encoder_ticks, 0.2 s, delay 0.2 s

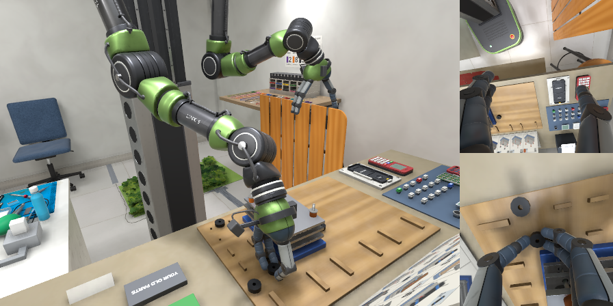R joints -10 15 59 -28 -41 -136, 594 -162 24, 0 0 -100, -95 31 0, 17, tips 0 -18 145, 12 16 146, -12 17 146. L joints 8 -17 127 -33 -86 -129, 371 320 221, 0 0 -100, 44 90 0, 126, tips 0 75 145, 12 -74 147, -12 -74 147. Torso joints 840. Base. Camera 857 -473 429, -71 60 -37, 66 75 -7
1930,2219,2718,1729,1585,502,17,0,-18,145,12,16,146,-12,17,146,2135,1854,3496,1677,1072,583,126,0,75,145,12,-74,147,-12,-74,147,840,0,0,2048

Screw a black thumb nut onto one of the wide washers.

1930,2219,2718,1729,1585,502,2,0,-14,144,12,13,145,-12,13,145,2135,1854,3496,1677,1072,583,126,0,75,145,12,-74,147,-12,-74,147,840,0,0,2048
